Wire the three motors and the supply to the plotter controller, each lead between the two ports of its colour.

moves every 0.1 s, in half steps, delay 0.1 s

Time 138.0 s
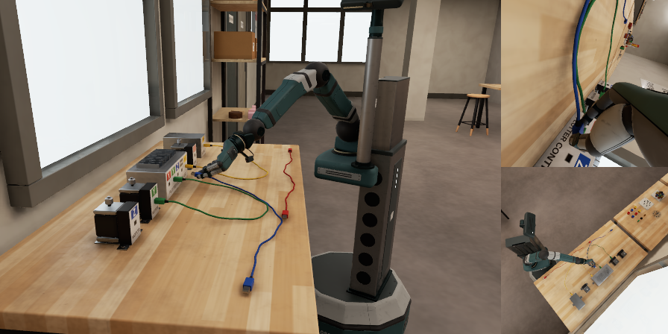C517 R462596550413549501503508400005t516533624i515561625m507545563e563522629

hold
hold
R501498501
hold
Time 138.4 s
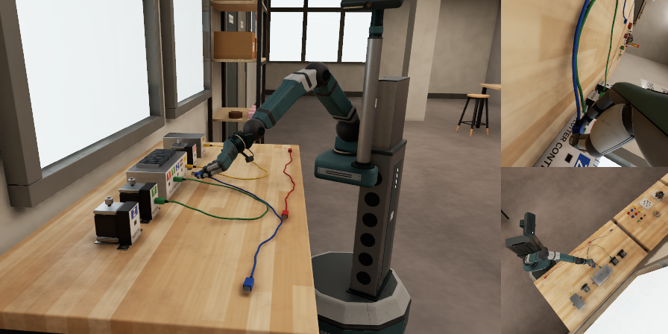C517 R462596551413548501503508400005t516533624i515562625m507545564e563522629

hold
hold
R487498501500504494500
R472498501501506489500
R467502503501508486500
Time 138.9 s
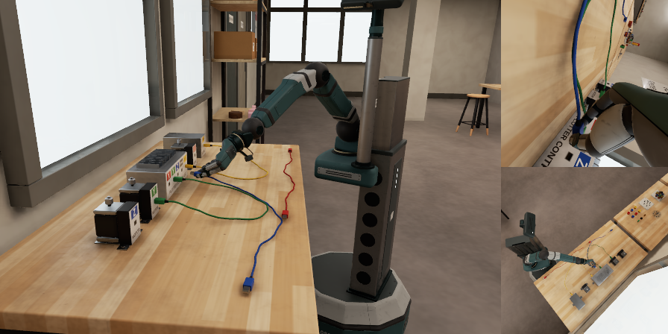C517 R460596551414551503501508400005t516533624i515562625m507545564e563523629

R467502503501508486500
R472498501501506489500
R477500502500506492500
R487500501500504494500
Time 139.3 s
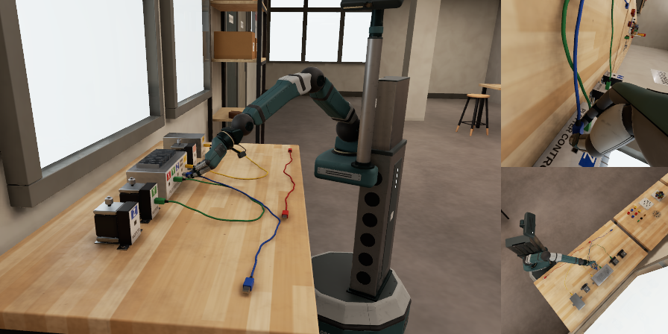C517 R454596551419559508497509400005t516533624i515562625m507545564e559527627

hold
hold
hold
R494498503
R490498504
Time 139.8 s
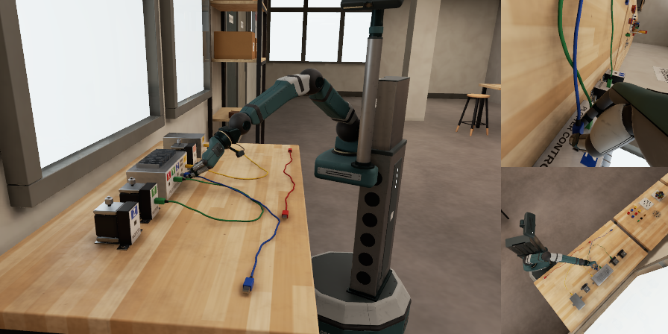C517 R453596551421560509496509400005t516533624i515562625m507545564e557528627

R490500504
R491500502
R493500501500500500500
R494500500
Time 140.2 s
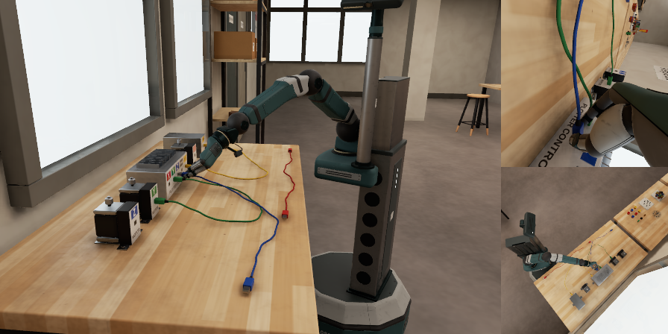C517 R451596552420560509495509401005t516533624i515562625m507545564e556530627

R496500501499496511500
R496502504500492521500t499506498i501493498m500500501
R497502506499492525500t498507498i501491497
R496502504500492527500t498507498i502490497m500500499
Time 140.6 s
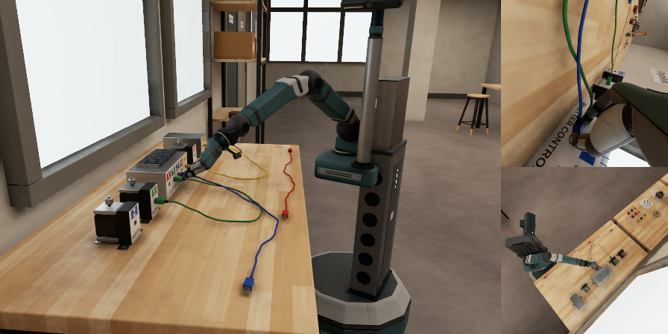C517 R450596552416554507497509400004t517534624i515562625m507545564e557529627

R496502504500492527500t498508498i502488497
R497502503502494526500t499508498i501491498
R497502503499496517500t499509497i501489497
Rt499511497i502488496
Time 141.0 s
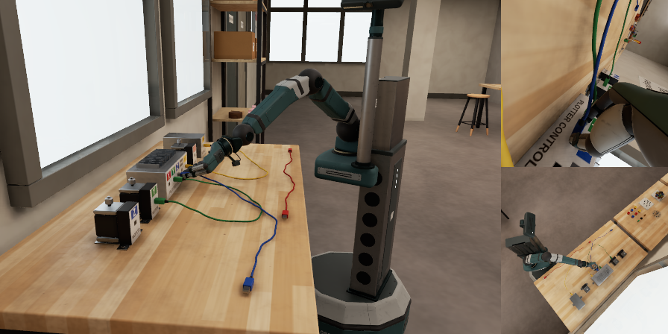C517 R449596552407537503501509400004t516534624i516561625m507545563e557529627

Rt499512496i502486495
R496498501
hold
R504500502
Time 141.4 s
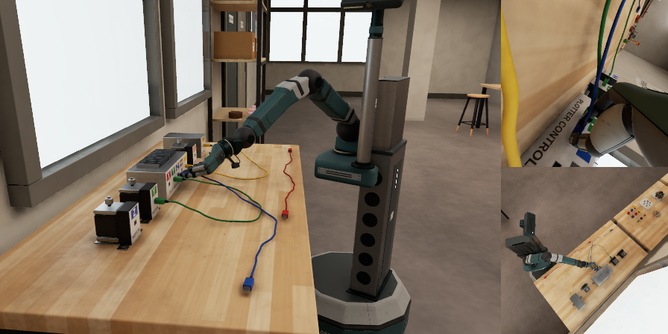C517 R449596552406534502501509400003t516534624i515561625m507545563e557529627

R511500501500498500500
R517498498t499510497i502489497
R517498498t500509497i502491497
R510500499t500504499i501495499
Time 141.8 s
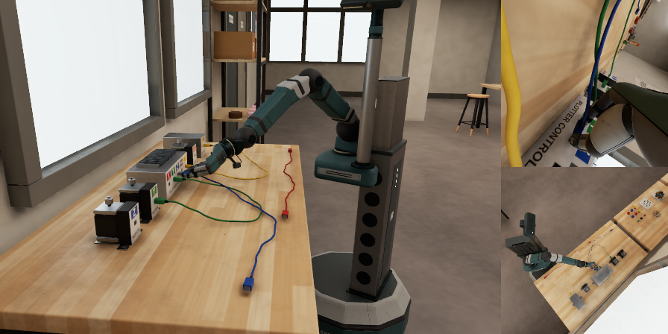C517 R451596552406534501502509400004t515534624i515561625m507545563e558528628

R503500500
Rt501505499m500500501
hold
hold
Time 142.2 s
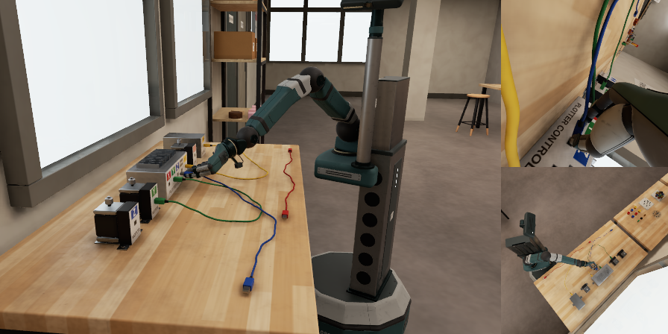C517 R452596552406534501502509400005t514533624i516561625m507545563e558527628

R500500500494502497500
R497498500490506492500
R494498500486506491500
R496498498486506491500
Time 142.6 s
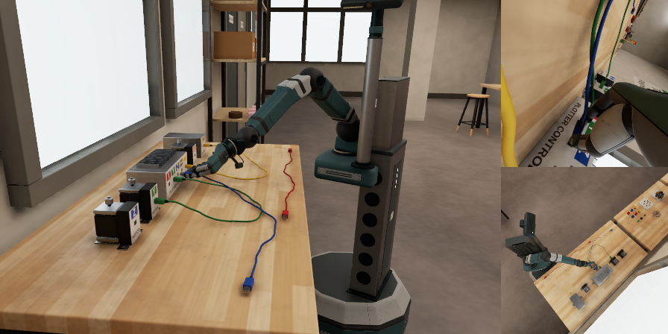C517 R452596552407536501501506400005t515533624i516561625m507545564e558527628

R497500500488506492500
R499500501489504494500
R499500501493502495500
hold
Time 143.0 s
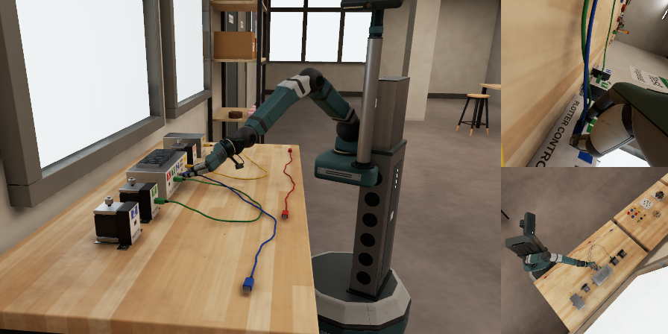C517 R451596552409542501497496400005t515533624i516561625m507545564e558528628

R500498500500500500500
hold
hold
R497500500
R493500501
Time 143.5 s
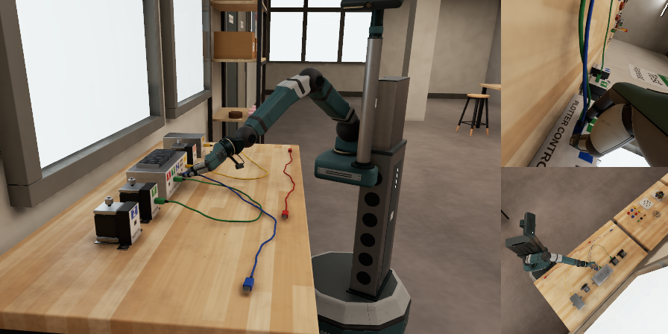C517 R451596552410543501496495400005t515533624i516561625m507545564e558528628

R491500502
R493498501t502506498m500500501
R493498501500500500500
hold
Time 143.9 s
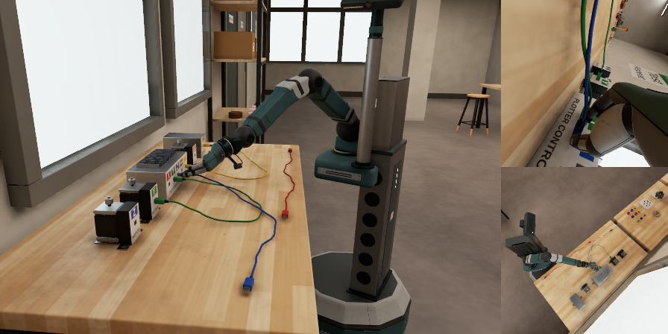C517 R449596552410543502495495400004t515534624i516561625m507545564e557528628

R494500503500500506500
R493502501499498511500i501494498
R493502501499498514500t501507498i501492497m500500499
R493502501499498514500t500508498i501491497
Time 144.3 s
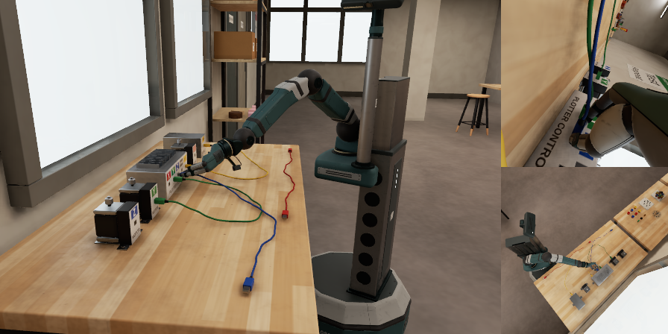C517 R449596552408538501496495400004t517534624i516561625m507545565e556529627

Rt500510497i501490497
Rt500511497i501489497m500500499
R496500501501500501500t500513496i501488496
Ri502488496
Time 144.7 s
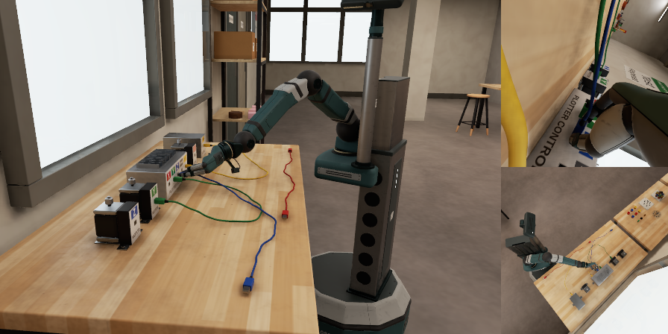C517 R448596552406534501497494400004t516534624i516561625m507545563e556530627

hold
Rt501516495i503485495
R494500500t502525490i504476489
R493500501t503528488i505472487
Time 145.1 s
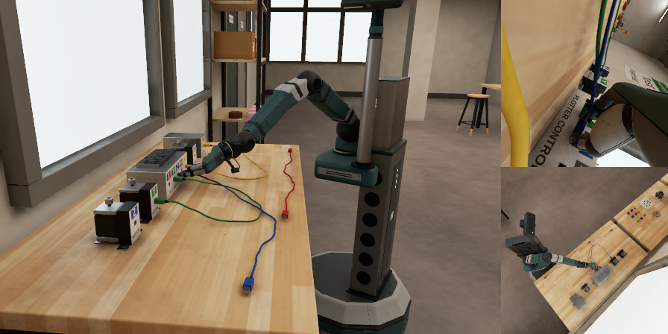C517 R448596552406533501497495400003t516534624i516561625m507545563e556530627

R489500502
R484500503500502500500
R480500505
R476498506
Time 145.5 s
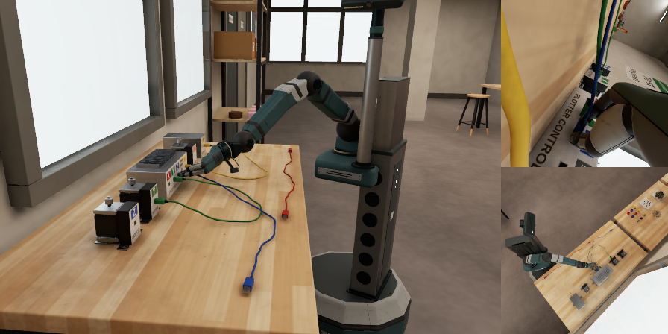C517 R447596553406534501497495400002t517535624i516560625m507545563e555531627

R473498506499502501500
R473498509499504501500
R471500507
hold
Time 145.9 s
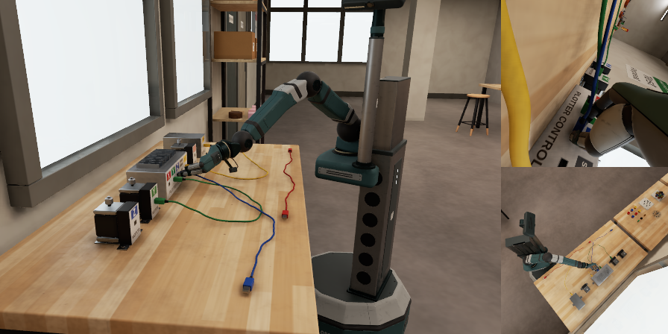C517 R446596553406534502496495400001t518537623i516562625m507545563e555531627

hold
R481500503
R489500502499500501500
R496500501
R500498500
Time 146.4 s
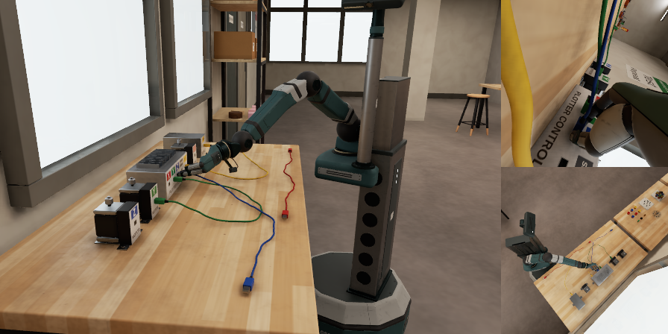C517 R446596553406533502496495400001t518537623i515562625m507545563e555531627

R504498499499500499500
R506498500
R506496500499500501500
R506496500
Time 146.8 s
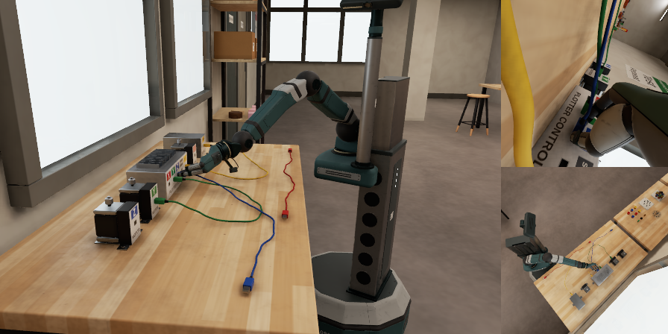C517 R446596553406534501497495400002t517537623i515562625m507545563e555530627

hold
R507496499500500500500t503527488
R501498501 B500500500
hold
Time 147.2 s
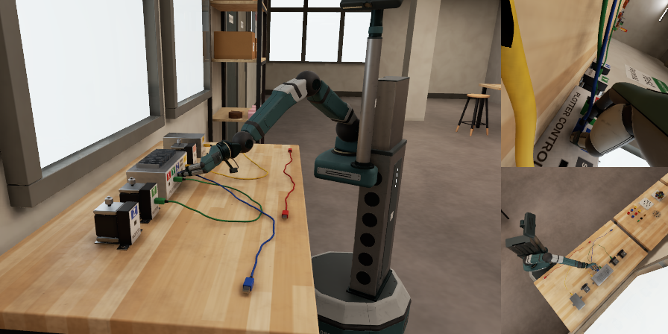C517 R446596553406533501497495400002t517536623i515561625m507545563e555530627

R503498500
hold
R501498501
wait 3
Rt503526488i505473488
Rt501513496i502486496
Rt500499500i500501500
Rt500498500i500502500
Rt500496500i500504500
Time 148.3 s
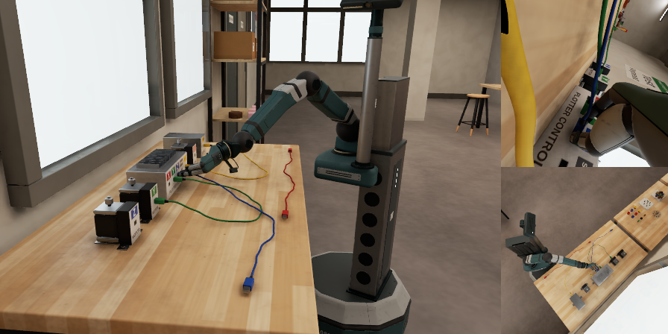C517 R446596553406533501497495400003t517535624i515563626m507545563e555531627

R500500500t500491500i500506500m500500502
R500500500t499491500i500506499m500500506
Ri500502500
Rt498496501m499500506
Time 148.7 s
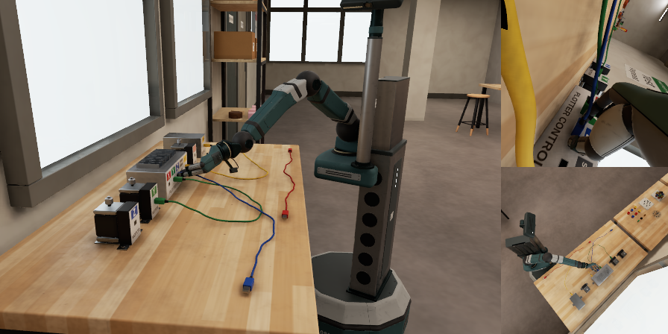C517 R446596553406533501497495400011t517530624i515568626m507545564e555531627

R506482500t498497501m499500505
R514454498500498500500t498497501m500500502
R534438496497498494500m500500502
R554440497494500484500t500501500m500500502
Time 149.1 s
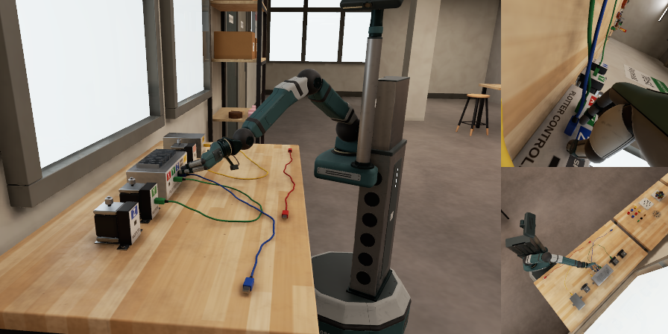C517 R448592553406533501497494400017t515524624i515569626m506544572e557528628

R577454495487502471500
R599472493483504458500
R615484492482506451500m500500501
R619488491483508448500
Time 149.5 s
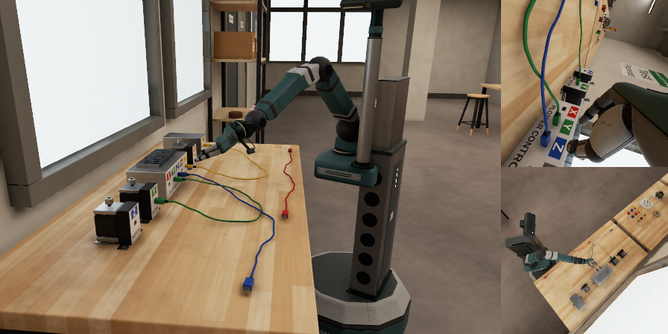C517 R464583552414551498495487401017t515525624i515569626m506544573e568516633

R619490491484510447500
R621490490487512447500
R621490490490514447500
R619492488492516447500
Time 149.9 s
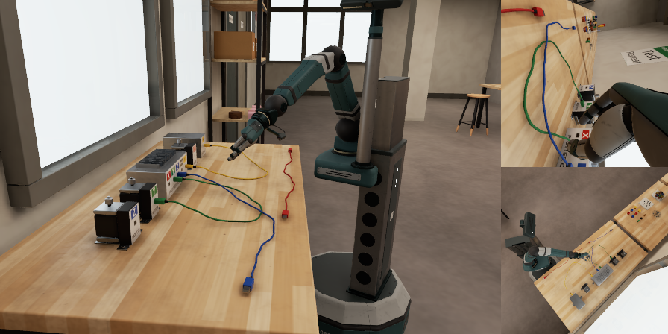C517 R490581550439579495481479404016t515525624i515569626m506544574e581507639

R619492488494518449500
R621494487495518450500
R618494487498518453500
R611496488501518456500
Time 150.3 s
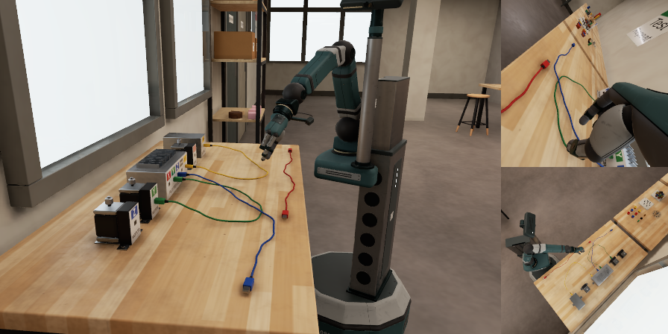C517 R514580548467594495465483408016t515525624i515569626m506544574e590502644

R598496489502518463500
R583496490503514470500
R556498493504510480500
R526498496
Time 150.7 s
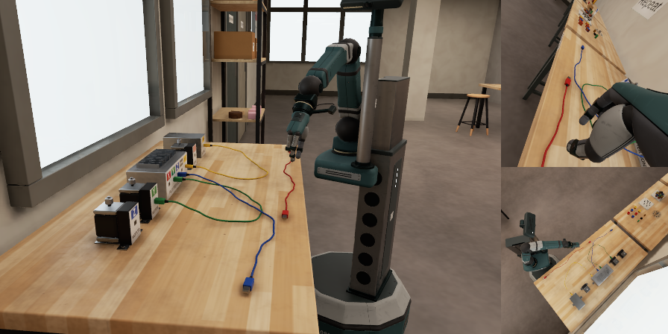C517 R538580547497600498449497414016t515525624i515569626m506544574e595501646

hold
hold
hold
hold
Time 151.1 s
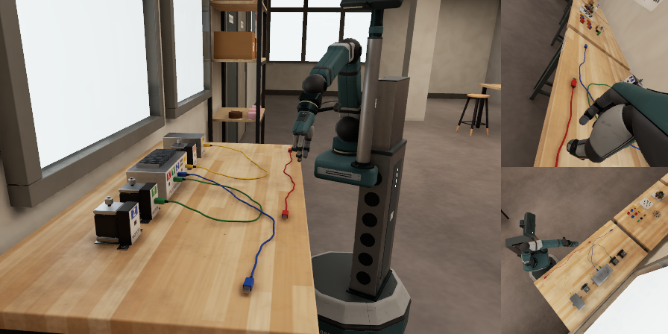C517 R542579546501600499447500415016t515525624i515569626m506544574e596501646

hold
R501502499500500500500
hold
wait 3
B496500496
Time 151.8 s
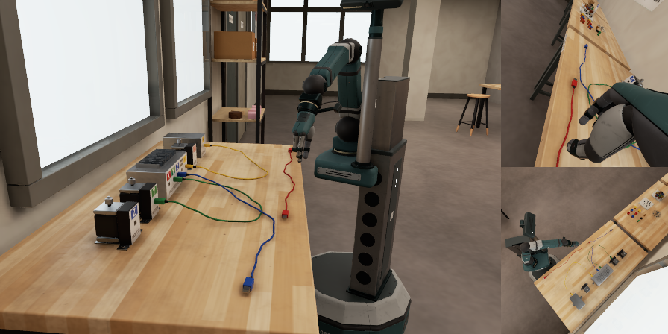C517 R542580546501600499448500415016t515525624i515569626m506544574e596501645

B490500489
B483500480
R500500500 B477501472
B471501464
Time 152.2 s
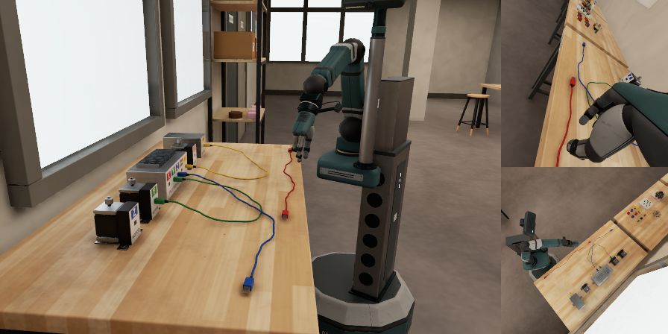C517 R542580546501600499444500417016t515525624i515569626m506544574e599501644

B466501459
R500498500 B460502453
B454502445
R499500502 B449503440
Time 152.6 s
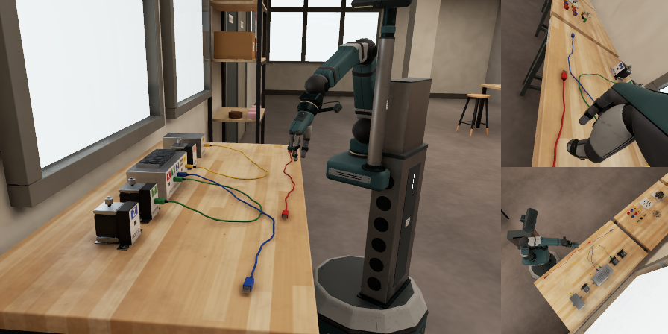C517 R539580549501600499433500425016t515525624i515569626m506544574e608501639

B445503435
B442504431
B439504427
B435505423
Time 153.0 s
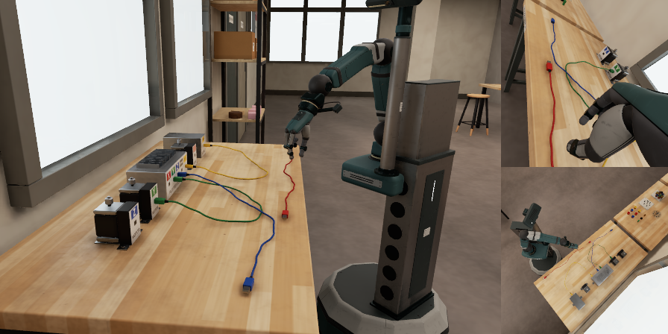C517 R538580553501600499420500440016t515525624i515569626m506544574e623501627

R500500500 B433505421
B431505419
B430506418
B430506417
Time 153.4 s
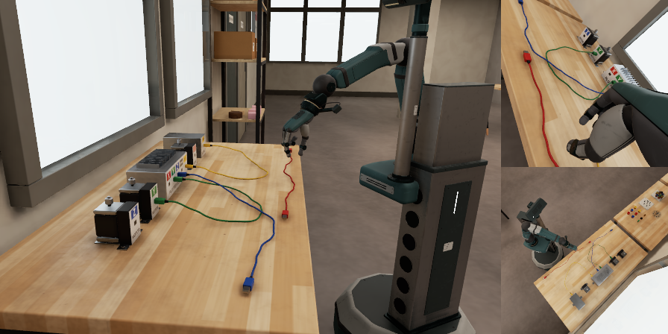C517 R537580558500600498408500462016t515525624i515569626m506544574e637501610

B431506419
B431506420
B432506421
B434505424
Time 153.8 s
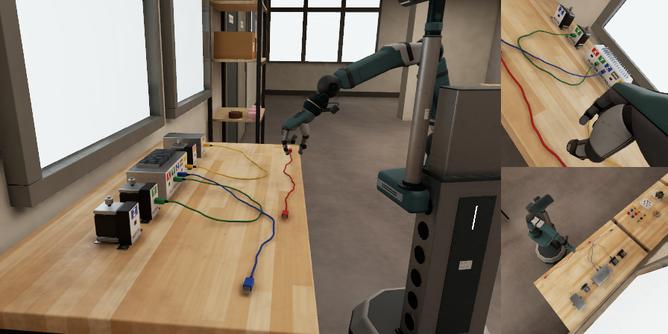C517 R537580564500600498401500486016t515525624i515569626m506544574e647501588

B438505427
B441505430
B444504434
B448504441
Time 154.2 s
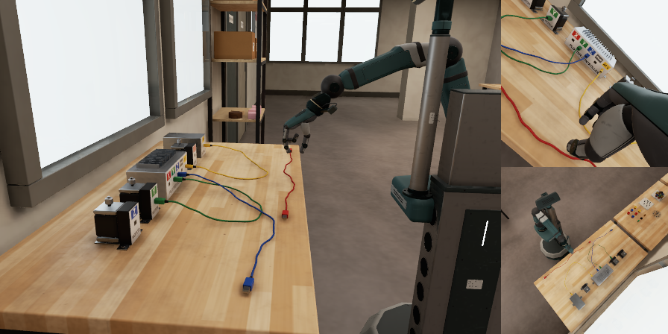C517 R538580568500600498400500506016t515525624i515569626m506544574e652501567

B452504445
B458503452
R500500500 B464502461
B469502467
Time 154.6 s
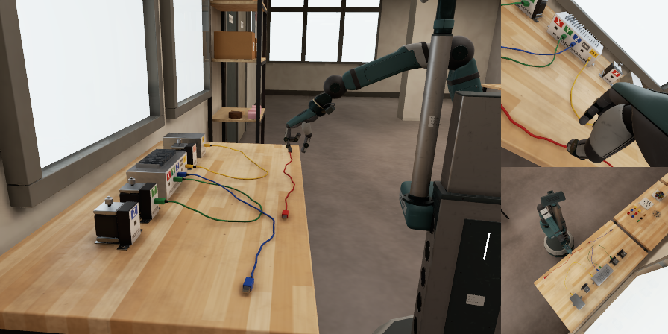C517 R540580571500600499403500524016t515525624i515569626m506544574e651501550

B475502474
R500500500 B482501482
R499500498 B488501490
B494501495
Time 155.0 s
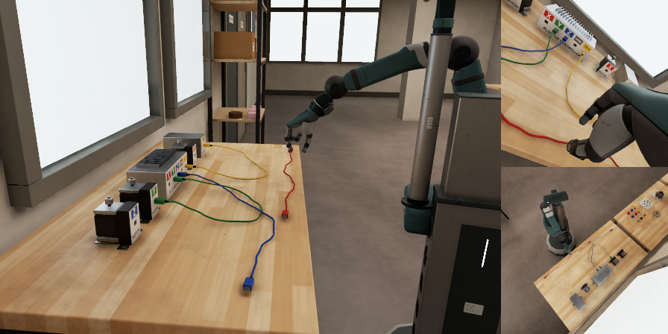C517 R541580572499600499406500533016t515525624i515569626m506544574e650501541

B496501499
B493501499
B486501498
B478501500
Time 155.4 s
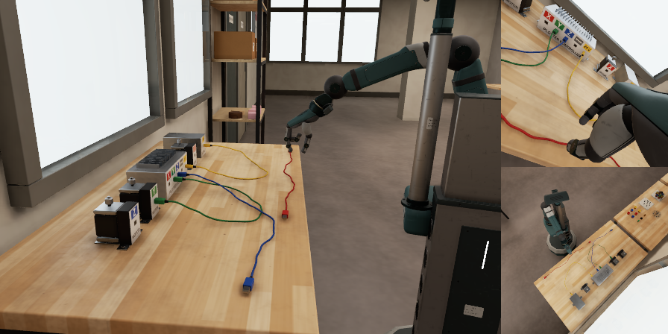C517 R540580571499600498406500533016t515525624i515569626m506544574e649501539

B470501504
B463500508
B457500509
B451500508
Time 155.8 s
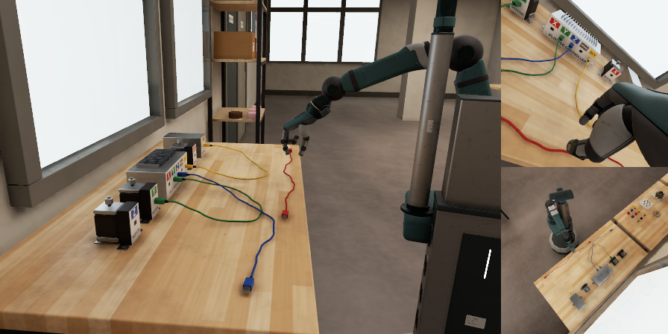C517 R537580561499600498406500535016t515525624i515569626m506544574e645501528

B446499507
B442499508
B438499506
B434498504
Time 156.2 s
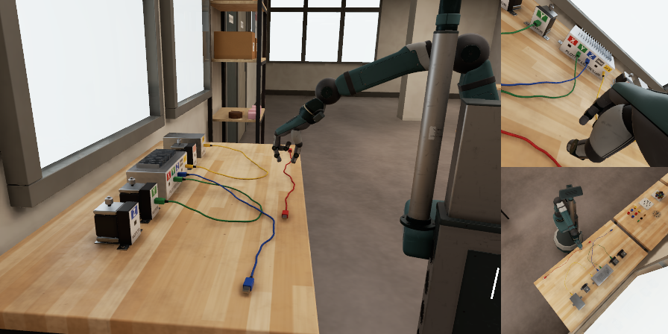C517 R527580536499600498406500535016t515525624i515569626m506544574e637501506

B431498504
B429498502
B429498500
B428498499
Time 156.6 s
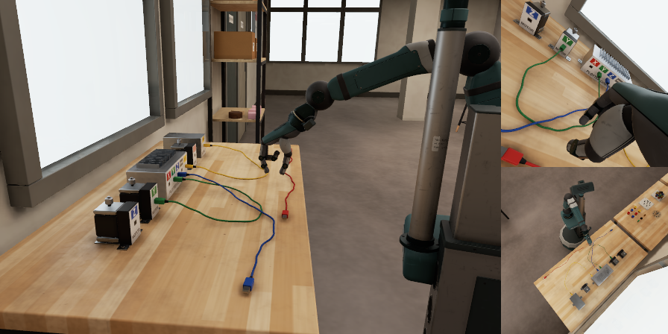C517 R516580507499600498406500534016t515525624i515569626m506544574e626501479

B428499497
B429499496
B431499496
B433499497
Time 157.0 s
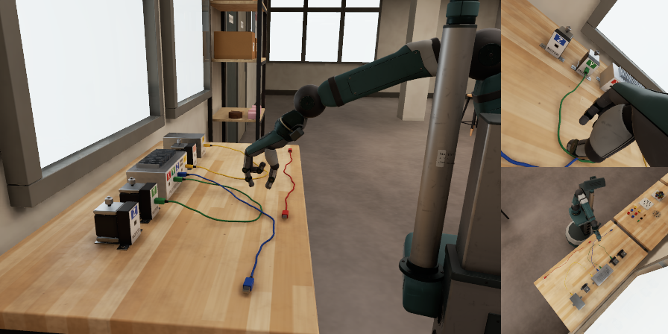C517 R505580479499600498406500534016t515525624i515569626m506544574e615501450

B436499496
B440499496
B445499496
B450500496
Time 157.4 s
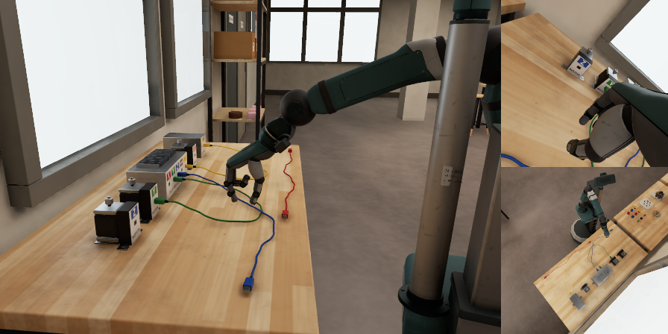C517 R495580454499600498406500535016t515525624i515569626m506544574e605501424

B456500497
B462500498
B468499499
B475499499
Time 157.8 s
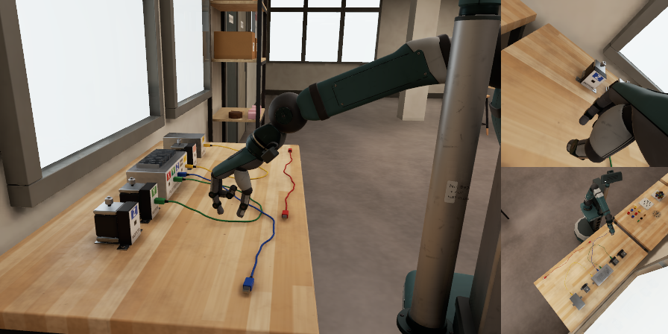C517 R489580438499600499406500535016t515525624i515569626m506544574e598501406

B482499498
B490499498
hold
hold
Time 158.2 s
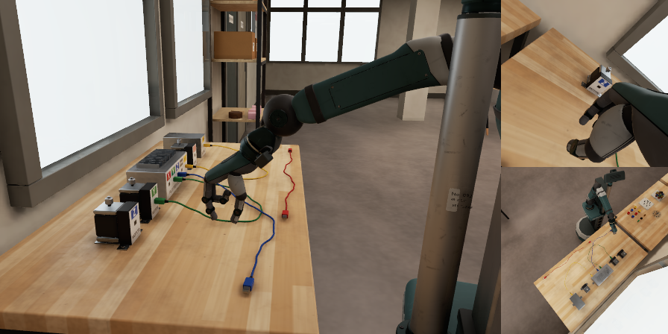C517 R487580432499600499407500536016t515525624i515569626m506544574e595501398

hold
hold
R518510487502498499500 B500500500
R538522474502494499500
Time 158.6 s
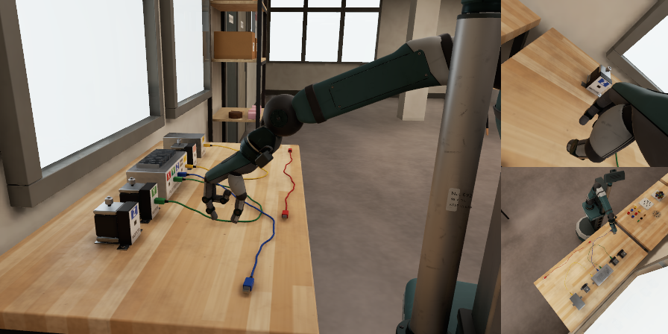C517 R487580432499600498407500536016t515525624i515569626m506544574e595501398

R553532460504492500500
R557538455504490500500
R546546464502492499500
R530552477501494497500
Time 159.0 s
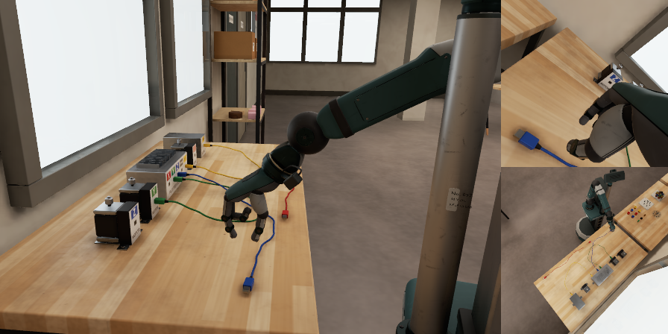C517 R499587424499600501404499530016t515525624i515569626m506544574e603498395

R513550490
R502538496
R502522499
hold
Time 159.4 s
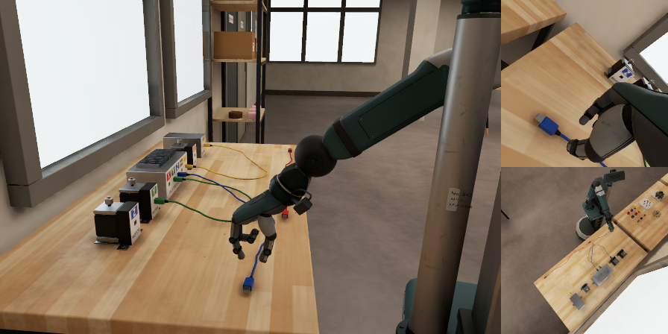C517 R501597422501600501404500528016t515525624i515569626m506544574e602499395

hold
hold
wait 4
R502468503
R503440512503500501500
